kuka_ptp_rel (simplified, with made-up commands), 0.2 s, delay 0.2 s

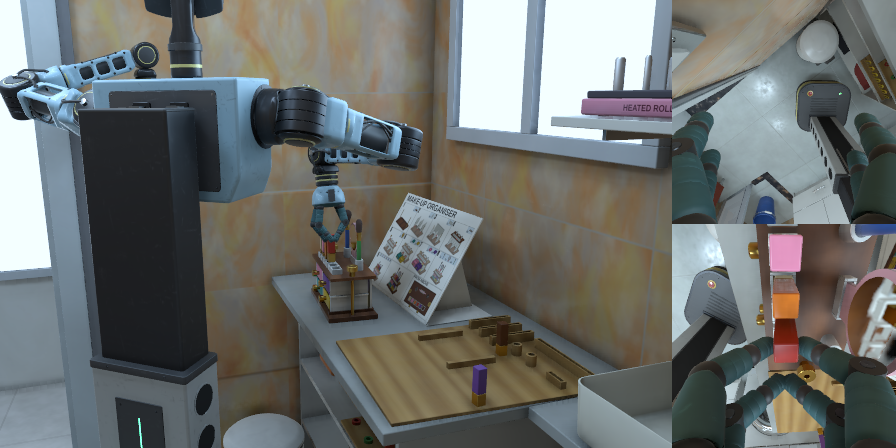R joints 71 33 -85 94 -102 96 -64, 447 -144 204, -15 -14 -98, 56 -83 3, 14, tips 18 -14 131, 19 17 131, -19 6 131, -19 -5 131. L joints 148 82 -122 122 110 -107 131, 353 336 451, 0 0 -100, 0 -100 0, 112, tips 19 66 131, 19 -66 131, -19 -66 131, -19 66 131. Torso joints 859. Base. Camera -952 -696 568, 91 35 -21, 36 -93 -1

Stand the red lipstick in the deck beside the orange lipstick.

R: PTP_REL {A1 -0.38, A2 -0.15, A3 -0.30, A4 -0.36, A5 -0.36, A6 -0.52, A7 -0.12}
R: GRIP(0.6)
